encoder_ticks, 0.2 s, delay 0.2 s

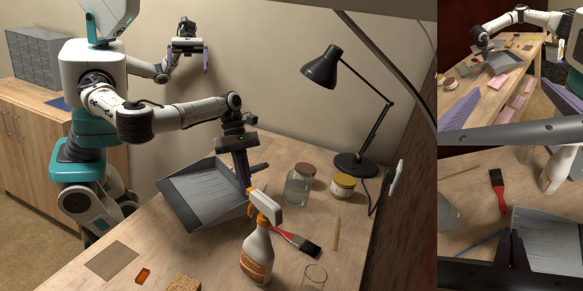R joints 111 73 -111 104 -116 96 104, 461 -535 960, 14 -52 -84, -97 -26 0, 3. L joints 62 23 -24 108 -73 91 -24, 376 -9 1164, -15 -87 -46, -98 20 -5, 128. Torso joints 329. Camera 132 -1253 1525, 27 84 -48, 96 -26 8
3310,2877,790,3230,728,3143,3226,3,2758,2307,1779,3282,1214,3082,1778,128,329

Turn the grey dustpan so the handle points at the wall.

3294,2863,800,3133,751,3209,3323,0,2758,2307,1779,3283,1214,3082,1778,128,330
